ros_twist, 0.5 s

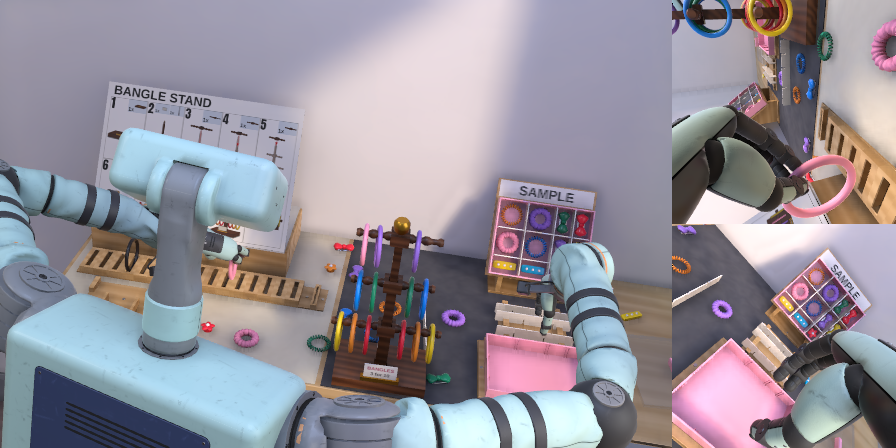R 653 -358 934, 0 0 -100, 96 28 0, 38, tips 12 14 104, 18 65 106, 3 65 105. L 624 232 860, 70 12 -70, -23 97 -6, 4, tips 13 -30 104, 18 -47 105, 4 -47 105. Base. Camera -542 -430 1801, 79 31 -53, 41 -91 9

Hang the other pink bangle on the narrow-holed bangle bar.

right_twist: {linear: {x: 0.000, y: 0.000, z: 0.000}, angular: {x: 0.00, y: 0.00, z: 0.00}}
right_gripper: {position: 0.038}
right_thumb: {thumb_x: 0.000, thumb_y: 0.000, thumb_z: 0.000}
right_index: {index_x: 0.000, index_y: 0.000, index_z: 0.000}
right_middle: {middle_x: 0.000, middle_y: 0.000, middle_z: 0.000}
left_twist: {linear: {x: -0.016, y: -0.025, z: 0.007}, angular: {x: 0.00, y: 0.00, z: 0.00}}
left_gripper: {position: 0.000}
left_thumb: {thumb_x: 0.000, thumb_y: 0.000, thumb_z: 0.000}
left_index: {index_x: 0.000, index_y: 0.000, index_z: 0.000}
left_middle: {middle_x: 0.000, middle_y: 0.000, middle_z: 0.000}
cmd_vel: {linear: {x: 0.000, y: 0.000}, angular: {z: 0.000}}
